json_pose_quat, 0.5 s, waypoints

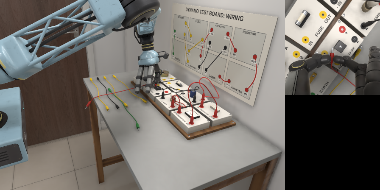R 759 204 51, 7 -26 -96, -86 -50 8, 4, tips 0 -16 158, 30 111 168, 0 11 160, -30 108 170. Camera 241 -652 503, 42 79 -46, 89 -46 0
{"arm": {"position": [0.759, 0.204, 0.051], "rotation": [0.098, 0.860, -0.491, 0.095], "gripper": 0.004, "thumb": [0.000, -0.016, 0.158], "index": [0.030, 0.111, 0.168], "middle": [0.000, 0.011, 0.160], "ring": [-0.030, 0.108, 0.170]}}

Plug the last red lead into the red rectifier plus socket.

{"arm": {"position": [0.760, 0.204, 0.073], "rotation": [0.098, 0.861, -0.489, 0.095], "gripper": 0.000, "thumb": [0.000, -0.005, 0.152], "index": [0.030, 0.102, 0.173], "middle": [0.000, -0.004, 0.151], "ring": [-0.030, 0.099, 0.174]}}
